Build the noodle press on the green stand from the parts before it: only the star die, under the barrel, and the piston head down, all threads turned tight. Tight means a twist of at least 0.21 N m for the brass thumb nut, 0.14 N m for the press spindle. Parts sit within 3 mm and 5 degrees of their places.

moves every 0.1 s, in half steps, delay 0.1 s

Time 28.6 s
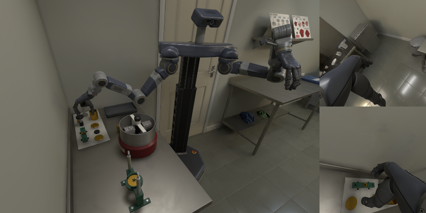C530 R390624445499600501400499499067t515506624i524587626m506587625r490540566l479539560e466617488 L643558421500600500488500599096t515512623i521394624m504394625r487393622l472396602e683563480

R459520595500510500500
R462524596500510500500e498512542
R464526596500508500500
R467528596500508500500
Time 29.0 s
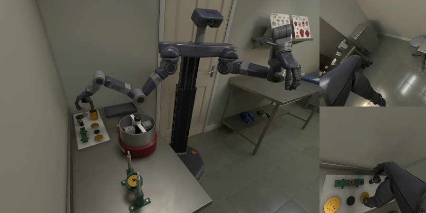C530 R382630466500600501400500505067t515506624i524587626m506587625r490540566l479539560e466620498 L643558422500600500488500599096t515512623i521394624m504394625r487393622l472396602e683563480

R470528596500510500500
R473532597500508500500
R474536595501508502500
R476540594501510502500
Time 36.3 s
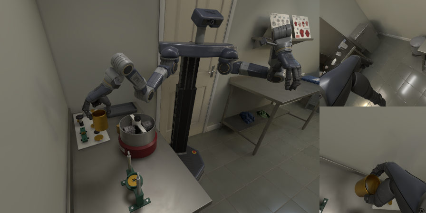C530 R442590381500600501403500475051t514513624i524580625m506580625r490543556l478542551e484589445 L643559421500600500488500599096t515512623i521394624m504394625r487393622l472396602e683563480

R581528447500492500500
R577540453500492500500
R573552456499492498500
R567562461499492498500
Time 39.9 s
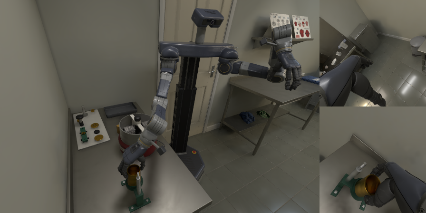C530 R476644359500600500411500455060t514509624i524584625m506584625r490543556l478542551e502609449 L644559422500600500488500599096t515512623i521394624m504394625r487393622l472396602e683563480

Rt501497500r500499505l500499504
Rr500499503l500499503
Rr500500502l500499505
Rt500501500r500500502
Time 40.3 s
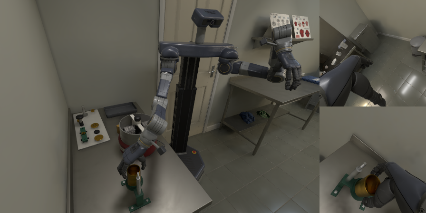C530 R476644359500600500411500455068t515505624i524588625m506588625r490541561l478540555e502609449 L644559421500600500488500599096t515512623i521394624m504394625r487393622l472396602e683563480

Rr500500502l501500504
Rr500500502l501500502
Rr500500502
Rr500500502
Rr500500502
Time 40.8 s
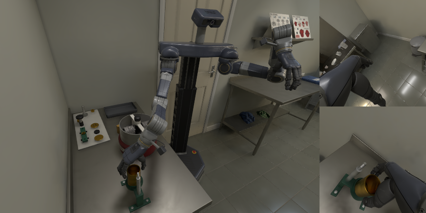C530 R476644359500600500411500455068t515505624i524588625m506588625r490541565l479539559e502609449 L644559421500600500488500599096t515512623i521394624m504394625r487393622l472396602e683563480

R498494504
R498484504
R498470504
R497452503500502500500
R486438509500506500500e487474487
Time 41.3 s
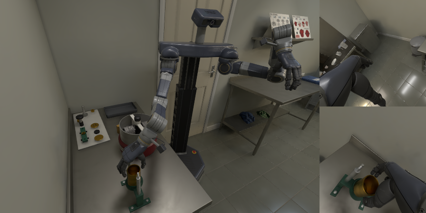C530 R475641359500600500411500455068t515505624i524588625m506588625r490541566l479539560e502609449 L644559421500600500488500599096t515512623i521394624m504394625r487393622l472396602e683563480

R474426516500508500500
R456424525500508500500t500508500i500492500m500492500
R438430538500508500500t500512500i500488500m500488500
R426442545500508500500t500511500i500488500m500488500
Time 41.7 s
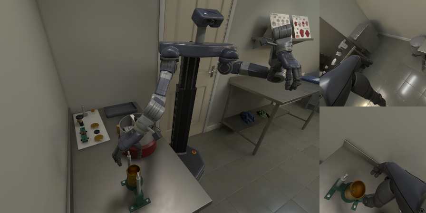C530 R470626362500600500408500460065t515507624i524586625m506587625r490541566l479539560e498604447 L644559421500600500488500599096t515512623i521394624m504394625r487393622l472396602e683563480

R418454548500508500500t500510500i500488500m500488500
R415466554500508500500t500510500i500495500m500495500
R415474557500510500500i500494500m500495500
R416482558500510500500t500503500m500497500
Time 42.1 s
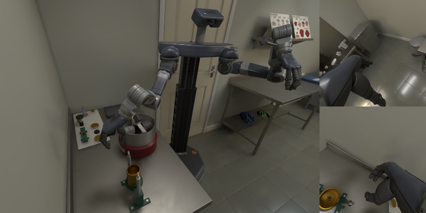C530 R450615374500600500406500467034t515522625i524571626m506572625r490541566l479539560e488604451 L644559422500600500488500599096t515512623i521394624m504394625r487393622l472396602e683563480

R415486561501508502500t500502499m500497499
R416492565501508502500t501510497i499494498m500494498r500500498l500501498
R418496567500508500500t500501500i499500500m500499500r500499500l500501500
R419498568500508500500i500501500r500500501l500500501
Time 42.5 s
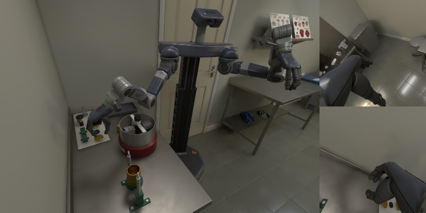C530 R431612388500600500404500473022t516529623i524566625m506566624r490541565l479539559e480606456 L643558421500600500488500599096t515512623i521394624m504394625r487393622l472396602e683563480

R422500569500510500500
R423504570500510500500e464506532
R424506572500508500500
R427508575500508500500
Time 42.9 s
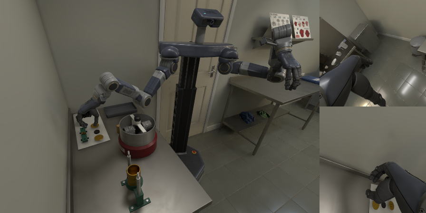C530 R414613403500600500402500480027t515526624i524568625m506568625r490540566l479539560e473607464 L643559421500600500488500599096t515512623i521394624m504394625r487393622l472396602e683563480

R429508578500508500500
R432510578501510502500
R432512578501510502500
R435516581500508500500
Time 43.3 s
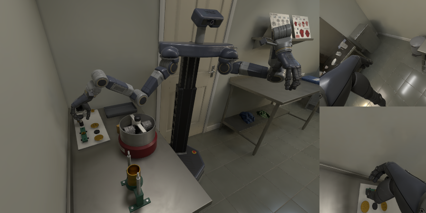C530 R398615420500600501401500486027t515526624i524568625m506568625r490540566l479539560e468609471 L643558422500600500488500599096t515512623i521394624m504394625r487393622l472396602e683563480

R437516582500508500500
R439518583500508500500
R440518585498510501500
R444518587500510503500
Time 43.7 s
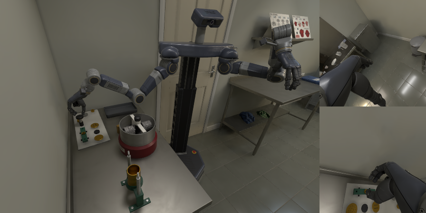C530 R384620438501600500400501493027t515526624i524568625m506568625r490540566l479539560e464610479 L643558421500600500488500599096t515512623i521394624m504394625r487393622l472396602e683563480

R447520587501508502500
R450522587500508500500
R451522589500508500500
R452524590500508500500e484500541
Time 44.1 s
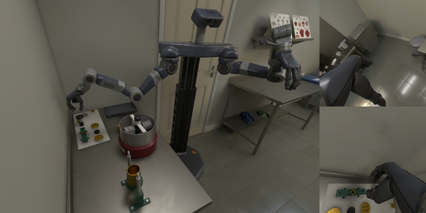C530 R372625457501600500400501499027t515526624i524568625m506568625r490540566l479539560e460611486 L643558421500600500488500599096t515512623i521394624m504394625r487393622l472396602e683563480

R454524592500510500500
R456526592498510501500
R459526592500508503500
R462528593501508502500
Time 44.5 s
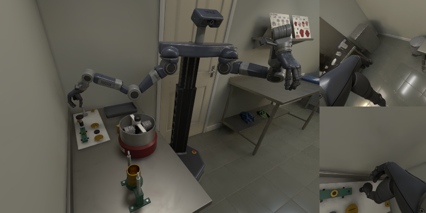C530 R362631477501600500400501506027t515526624i524568625m506568625r490540566l479539560e457610495 L643558422500600500488500599096t515512623i521394624m504394625r487393622l472396602e683563480

R463530591501510502500
R465532593500510500500
R468532593500508500500
R471534591500508503500
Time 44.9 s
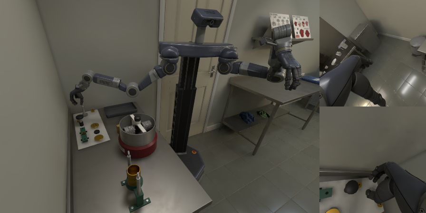C530 R354638498501600500401501513027t515526624i524568625m506568625r490540566l479539560e454607502 L643558421500600500488500599096t515512623i521394624m504394625r487393622l472396602e683563480

R474536585500508503500
R479536576500510500500
R484530559500510500500
R490528542501508502500
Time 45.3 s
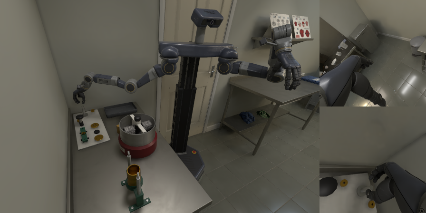C530 R348646515501600500402501520027t515526624i524568625m506568625r490540566l479539560e451603509 L643558422500600500488500599096t515512623i521394624m504394625r487393622l472396602e683564480

R495522525
R499514511500504500500
R501504504500502500500
hold
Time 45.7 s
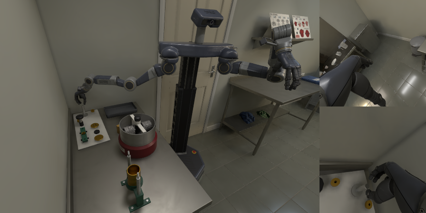C530 R347651520501600500403501523027t515526624i524568625m506568625r490540566l479539560e450602511 L643558421500600500488500599096t515512623i521394624m504394625r487393622l472396602e683564480

hold
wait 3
R503498500
hold
hold
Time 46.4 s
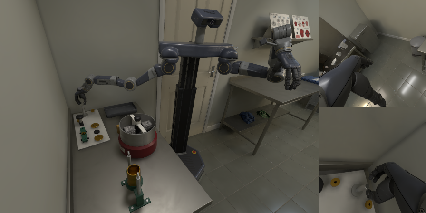C530 R347651519501600501403500523027t515526624i524568625m506568625r490540566l479539560e450602510 L643558421500600500488500599096t515512623i521394624m504394625r487393622l472396602e683563480

hold
R503504503499500506500
R504510502502500509500
R504518502501500507500
R504520502501500507500
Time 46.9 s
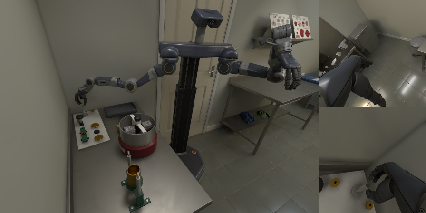C530 R347652519497600501403496523027t515526624i524568625m506568625r490540566l479539560e453606510 L643558422500600500488500599096t515512623i521394624m504394625r487393622l472396602e683563480

R503518503
R501516502t500504500i500497500m500496500
R500510503t500505500i500496500m500495500
R503506503t500505500i500496500m500495500
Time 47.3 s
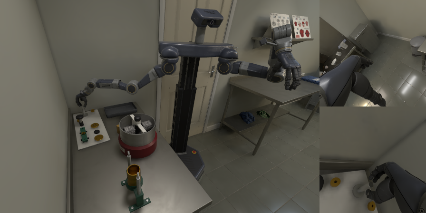C530 R347656519494600502403494523026t515527624i524567625m506567625r490540566l479539560e454608510 L643558421500600500488500599096t515512623i521394624m504394625r487393622l472396602e683563480

Rt500504500i500496500m500495500
R501500502t500504500i500496500m500495500
Rt500504500i500496500m500495500
Rt500499500i500496500m500499500
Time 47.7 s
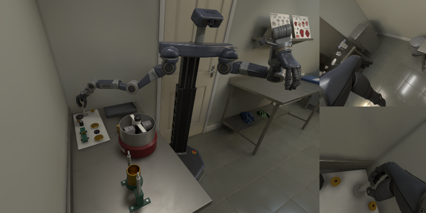C530 R347657519494600502403494523014t515532625i524561625m506560626r490540566l479539560e454608510 L643558421500600500488500599096t515512623i521394624m504394625r487393622l472396602e683563480

Ri500495500m500501500
Rt500505499i499499500m500497499r500500499l500500499
Rt501513497i499498499m500494498r500500497l500500498
Rl501500497
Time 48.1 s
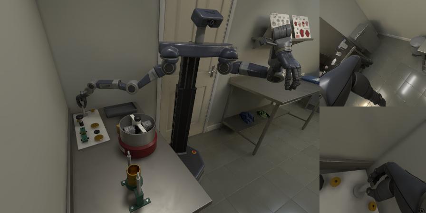C530 R347657519494600502403494523012t515532625i524559626m506559626r490540566l479539560e454608510 L643558421500600500488500599096t515512623i521394624m504394625r487393622l472396602e683563480

Rt501512496i499496498m500494497r500500497
Rt500512496i499494498r500500497l501501497
Rr500500497
R503490503r500500497l500500498
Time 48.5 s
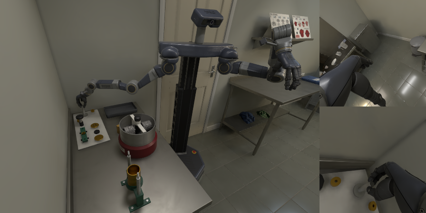C530 R347657519494600502403494523010t516534624i524560625m507559625r490540562l479540556e454608510 L643558421500600500488500599096t515512623i521394624m504394625r487393622l472396602e683563480

R503480503500496500500r500500497l500500498
R502466499498494501500
R505452496498494501500m499493497r500501497l500501498
R510440487500492500500t500512496l500501498
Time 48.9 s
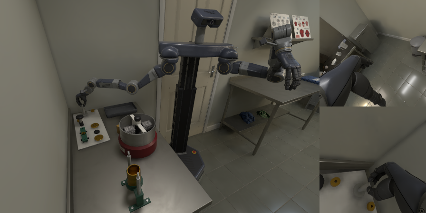C530 R347652519494600501402494520010t516534624i524560625m507559625r490540559l479540554e454608510 L643558421500600500488500599096t515512623i521394624m504394625r487393622l472396602e683563480

R515432475500492500500t500514496i499494498m499492497
R523428461500492500500t501516494i499493497m500491496r499501499l500501499
R530426448500492500500i499492497l500501499
R536428437500492500500r499501499
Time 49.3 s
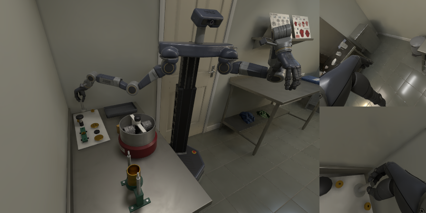C530 R351638512493600501401493514010t516535624i524559625m506559625r490542557l478541552e455610506 L643558421500600500488500599096t515512623i521394624m504394625r487393622l472396602e683563480

R541432430499492498500i498493498r500501499e508506478
R543438426499492498500
R546442424500492500500
R549448421500492500500
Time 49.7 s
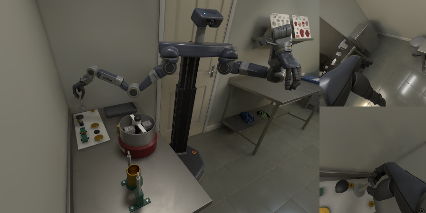C530 R360624496493600500401493508010t516535624i524560625m506559625r490542556l478542551e457612500 L643558421500600500488500599096t515512623i521394624m504394625r487393622l472396602e683563480

R549450421499492498500
R552454422500492497500
R554456420502492499500
R555458419500492500500
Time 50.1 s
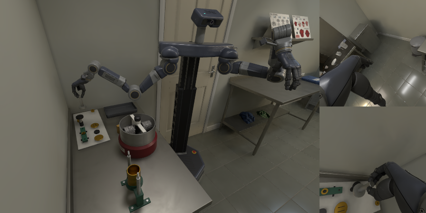C530 R371614478494600501400494502010t516535624i523560625m506559625r490542556l478542551e459612492 L643558421500600500488500599096t515512623i521394624m504394625r487393622l472396602e683563480

R557460421499492498500
R558464422499492498500
R559466421500492500500e508494468
R561468420500492500500
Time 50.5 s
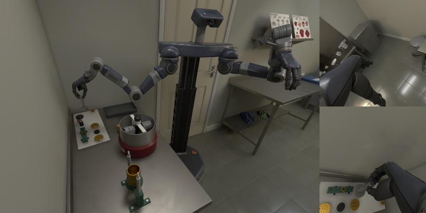C530 R383606459494600500400494496010t516535624i523560625m506559625r490542556l478542551e461611485 L643558421500600500488500599096t515512623i521394624m504394625r487393622l472396602e683563480

R561470420499492498500
R562472421499492498500
R563474423500492500500t500515495r500501500
R566474423500490500500
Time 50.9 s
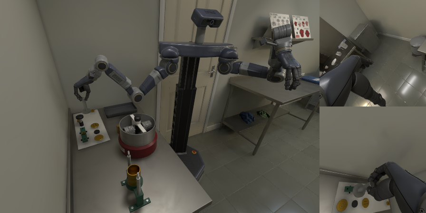C530 R396600441494600500401494490010t516535624i523560625m506559625r490543556l478542551e464609476 L643558421500600500488500599096t515512623i521394624m504394625r487393622l472396602e683563480

R566476423500492500500
R568480422500492500500
R569482423499492498500
R570484425499492498500e521484462
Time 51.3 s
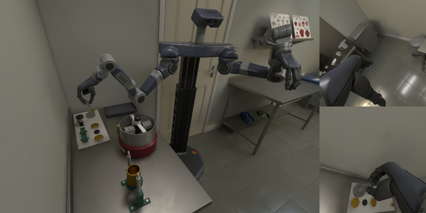C530 R411595422494600499402494483010t516534624i523559625m506559625r490543556l478542551e469606466 L643558421500600500488500599096t515512623i521394624m504394625r487393622l472396602e683563480

R570484425500492500500e522482464
R572488426500492500500
R574490427499492498500
R576492428499492498500
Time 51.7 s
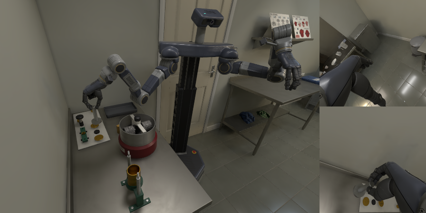C530 R424593407494600499403494479010t516534624i523560625m506559625r490543556l478542551e472603460 L643558421500600500488500599096t515512623i521394624m504394625r487393622l472396602e683563480

R576494428500492500500
R574498429498492501500
R575502431498492501500
R578506431500492500500
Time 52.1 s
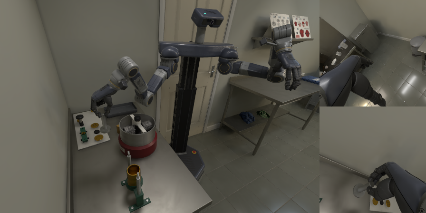C530 R441593390494600499404494473010t516534624i523560625m506559625r490543556l478542551e481599452 L643559421500600500488500599096t515512623i521394624m504394625r487393622l472396602e683563480

R579512433499490498500
R578518434499490498500
R575524437500492500500
R571534442498492501500
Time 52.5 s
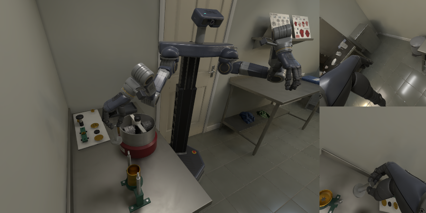C530 R460596373495600498406494466010t516534624i523560625m506559625r490543556l478542551e492595444 L644559421500600500488500599096t515512623i521394624m504394625r487393622l472396602e683563480

R566542449497492500500
R552550460499492498500
R539552471500492500500t499515495
R525550483500492500500
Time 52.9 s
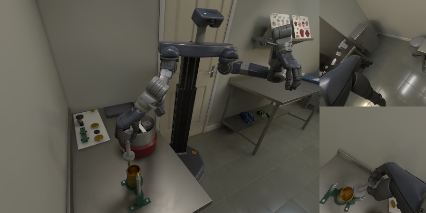C530 R472605362495600498408494461010t516534624i523560625m506559625r490543556l478542551e498595442 L644559421500600500488500599096t515512623i521394624m504394625r487393622l472396602e683563480

R515544493499492498500
R504532499497494500500e496518508
R500520503e494510505
R498508504500498500500
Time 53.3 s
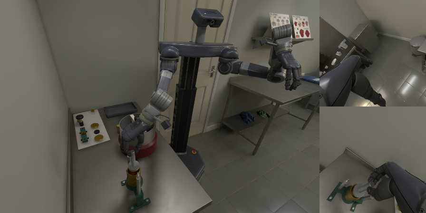C530 R476615359495600497411494456010t515534624i523559625m506559625r490543556l478542551e500600444 L644559421500600500488500599096t515512623i521394624m504394625r487393622l472396602e683563480

hold
hold
hold
hold
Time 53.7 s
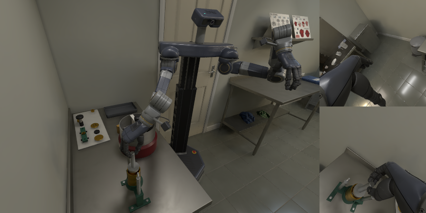C530 R476616359495600497411494455010t515534624i523559625m506559625r490543556l478542551e499601445 L644559421500600500488500599096t515512623i521394624m504394625r487393622l472396602e683563480

hold
R498496504
hold
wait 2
R500502503
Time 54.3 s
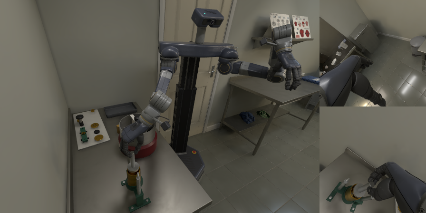C530 R475616359495600497411494455010t515534624i523559625m506559625r490543556l478542551e499601445 L644559421500600500488500599096t515512623i521394624m504394625r487393622l472396602e683563480

R500504503
R500508503
R500510503
R500510503
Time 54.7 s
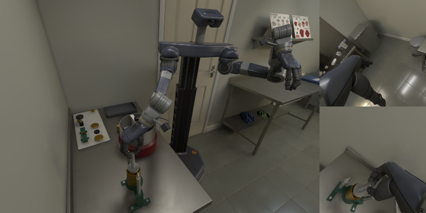C530 R475618359495600497411494455010t515534624i523559625m506559625r490543556l478542551e499602445 L644559421500600500488500599096t515512623i521394624m504394625r487393622l472396602e683563480

R500512503
R500518503
R500522503
R500532503
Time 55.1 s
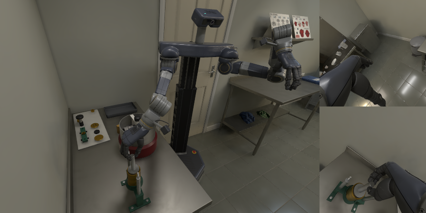C530 R476621359494600497411494455010t515534624i523559625m506559625r490543556l478542551e500603446 L644558422500600500488500599096t515512623i521394624m504394625r487393622l472396602e683563480

R498542501
R497548503
R497552503
R498550504
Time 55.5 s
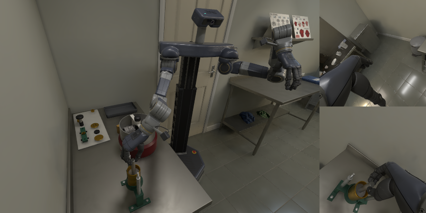C530 R475629359494600497411493455010t515534624i523559625m506559625r490543556l478542551e500606448 L644559422500600500488500599096t515512623i521394624m504394625r487393622l472396602e683563480

R498546504
R498538504
R500532503
R500526503
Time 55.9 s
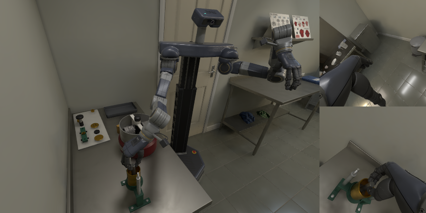C530 R475636359494600497411494455010t515534624i523559625m506559625r490543556l478542551e501609449 L644559422500600500488500599096t515512623i521394624m504394625r487393622l472396602e683563480

R500518503
R498512504
hold
hold
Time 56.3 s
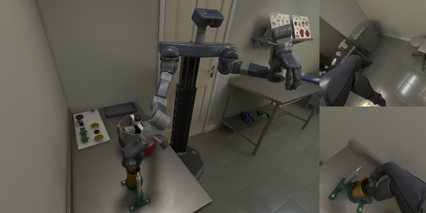C530 R476638359494600496411493455010t515534624i523559625m506559625r490543556l478542551e501609450 L644559422500600500488500599096t515512623i521394624m504394625r487393622l472396602e683563480

hold
R497506503t502524490i498489495m499487493
R497502503t502523491i499489496m499488494
R498500504t500508498i500497499m500496499
Rt500499500i500501500m500501500
Rt500497500i499503500m500502500
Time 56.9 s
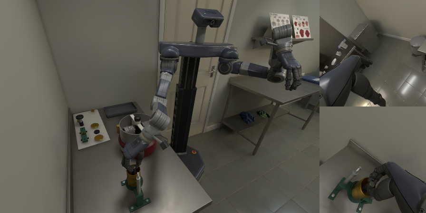C530 R475638359495600497411494455010t515534624i524559625m506559625r490543556l478542551e501609450 L644559421500600500488500599096t515512623i521394624m504394625r487393622l472396602e683563480

R498498504t500497500i499504500m500503500
R498488501t500496500i499504500m500504500
R498476501t500496500i500504500m500505500r500498502l500499502
R497460503t500489500i500511500m500512500r500497504l501498503
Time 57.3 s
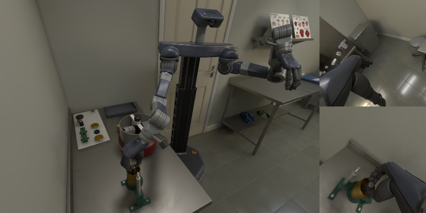C530 R475635359495600497411494455020t515529624i523564625m506564625r490543556l478542551e501609449 L644558421500600500488500599096t515512623i521394624m504394625r487393622l472396602e683563480

R488446504t500489500i501511500m500512500r500498507l501498505
R466436509l500499504
R445434514r500499503
R422446522502498499500r500500502l500500502
